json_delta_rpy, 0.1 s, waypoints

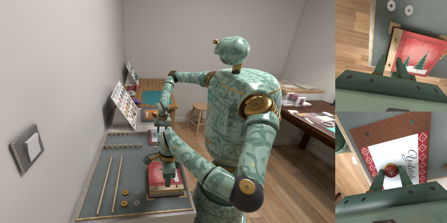R 387 -229 824, 0 0 -100, 100 0 0, 39. L 413 247 897, -3 -1 -100, 0 -100 1, 29. Base. Camera 504 763 1462, -13 -90 -42, -99 13 5

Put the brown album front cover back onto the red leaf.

{"right": {"position": {"x": -0.4, "y": -0.1, "z": -0.5}, "rotation": {"roll": 0.1, "pitch": -0.3, "yaw": -0.9}, "grip": 0.27}, "left": {"position": {"x": -5.1, "y": 37.6, "z": 11.3}, "rotation": {"roll": -0.1, "pitch": 0.4, "yaw": 0.0}}}
